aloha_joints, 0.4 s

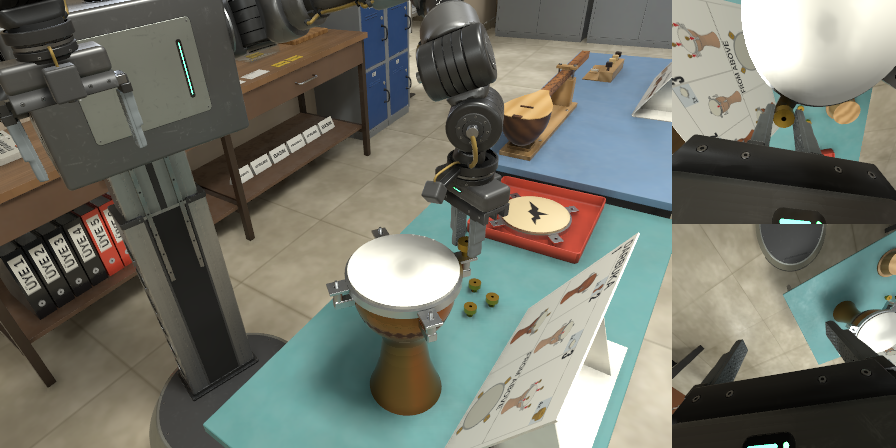R joints 136 25 -95 129 -73 41 -161, 360 -143 545, 0 0 -100, 0 100 0, 110. L joints 108 25 -128 81 -62 21 -134, 607 286 309, 0 0 -100, -99 16 0, 27. Torso joints 802. Base. Camera 989 -205 780, -69 45 -57, 60 79 -10
[1.888, 0.443, -2.238, 1.409, -1.088, 0.362, -2.338, 0.24, 2.376, 0.437, -1.651, 2.257, -1.269, 0.722, -2.808, 1.00, 0.802, 0.000, 0.000, 0.000]

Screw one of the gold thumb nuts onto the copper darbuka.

[1.905, 0.435, -2.274, 1.419, -1.056, 0.379, -2.544, 0.38, 2.376, 0.437, -1.650, 2.258, -1.268, 0.723, -2.806, 1.00, 0.802, 0.000, 0.000, 0.000]
